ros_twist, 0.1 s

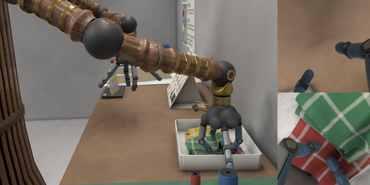R 803 -203 27, 0 0 -100, 100 0 0, 27, tips 0 -24 179, 146 0 157, 0 23 179, -146 0 157. L 470 235 174, 0 0 -100, -34 94 0, 70, tips 0 45 179, 144 0 159, 0 -45 179, -146 0 158. Base. Camera 589 -1220 522, -6 97 -26, 100 5 -4

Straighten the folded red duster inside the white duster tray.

right_twist: {linear: {x: -0.003, y: 0.002, z: -0.020}, angular: {x: 0.00, y: 0.00, z: 0.00}}
right_gripper: {position: 0.028}
right_thumb: {thumb_x: 0.000, thumb_y: 0.000, thumb_z: 0.000}
right_index: {index_x: 0.000, index_y: 0.000, index_z: 0.000}
right_middle: {middle_x: 0.000, middle_y: 0.000, middle_z: 0.000}
right_ring: {ring_x: 0.000, ring_y: 0.000, ring_z: 0.000}
left_twist: {linear: {x: 0.000, y: 0.000, z: 0.000}, angular: {x: 0.00, y: 0.00, z: 0.00}}
left_gripper: {position: 0.070}
left_thumb: {thumb_x: 0.000, thumb_y: 0.000, thumb_z: 0.000}
left_index: {index_x: 0.000, index_y: 0.000, index_z: 0.000}
left_middle: {middle_x: 0.000, middle_y: 0.000, middle_z: 0.000}
left_ring: {ring_x: 0.000, ring_y: 0.000, ring_z: 0.000}
cmd_vel: {linear: {x: 0.000, y: 0.000}, angular: {z: 0.00}}
